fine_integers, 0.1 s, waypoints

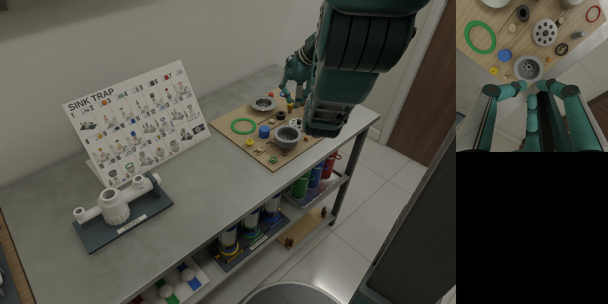R 358 -382 190, 0 0 -100, -99 -11 0, 21, tips 0 -19 152, 16 9 152, -16 9 152. Base. Camera -61 427 783, 49 -55 -68, -76 -65 -2
35751,-38217,19016,23423,-20903,2,2053,0,-1879,15195,1611,930,15235,-1585,915,15200,0,0,0

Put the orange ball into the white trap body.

35683,-38213,19051,23527,-20702,64,2103,0,-1887,15195,1639,969,15211,-1604,949,15214,2458,-197,-1675
